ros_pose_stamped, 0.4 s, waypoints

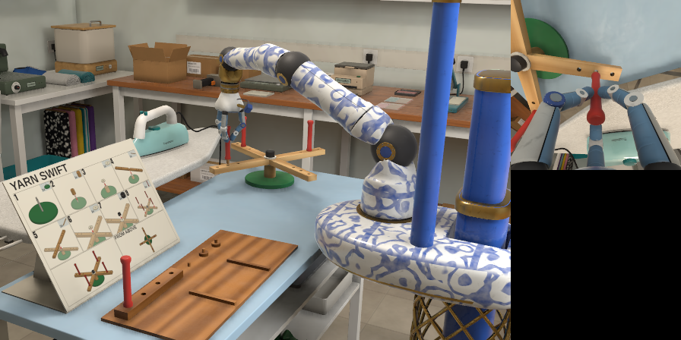R 653 -216 963, 6 -3 -100, 76 65 2, 10, tips 0 -12 146, 10 6 146, -13 8 145. Base. Camera -320 1474 1465, 44 -85 -30, -89 -46 2
pose: {position: {x: 0.6525, y: -0.2163, z: 0.9627}, orientation: {x: 0.418, y: 0.908, z: -0.002, w: 0.034}}
gripper: {position: 0.0099}
thumb: {thumb_x: 0.0000, thumb_y: -0.0118, thumb_z: 0.1456}
index: {index_x: 0.0104, index_y: 0.0059, index_z: 0.1462}
middle: {middle_x: -0.0129, middle_y: 0.0075, middle_z: 0.1454}
base: {forward: 0.0000, left: 0.0000, turn_left: 0.000}

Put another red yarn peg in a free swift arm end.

pose: {position: {x: 0.6520, y: -0.2163, z: 0.9516}, orientation: {x: 0.418, y: 0.908, z: -0.003, w: 0.033}}
gripper: {position: 0.0000}
thumb: {thumb_x: 0.0000, thumb_y: 0.0037, thumb_z: 0.1366}
index: {index_x: -0.0103, index_y: -0.0052, index_z: 0.1327}
middle: {middle_x: 0.0061, middle_y: -0.0055, middle_z: 0.1334}
base: {forward: 0.0000, left: 0.0001, turn_left: 0.000}
